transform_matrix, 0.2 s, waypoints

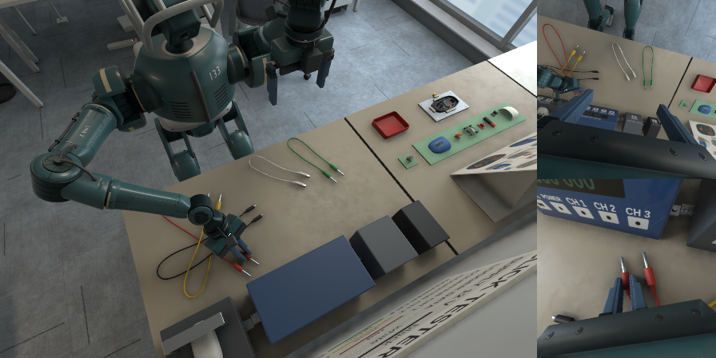R 557 -62 16, 50 28 -82, 49 -87 0, 13. L 376 178 387, 0 0 -100, 0 100 0, 110. Base. Camera 769 -85 813, -44 21 -87, 44 90 0
right matrix: 0.713 0.490 0.503 0.557 0.400 -0.872 0.282 -0.062 0.576 0.000 -0.817 0.016; gripper: 0.013
left matrix: -1.000 -0.001 0.002 0.376 -0.001 1.000 0.000 0.178 -0.002 0.000 -1.000 0.387; gripper: 0.110
base: 0.000 0.000 0.000

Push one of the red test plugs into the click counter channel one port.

right matrix: 0.714 0.488 0.501 0.557 0.400 -0.873 0.280 -0.062 0.574 0.000 -0.819 0.015; gripper: 0.000
left matrix: -1.000 -0.001 0.000 0.377 -0.001 1.000 0.000 0.178 0.000 0.000 -1.000 0.386
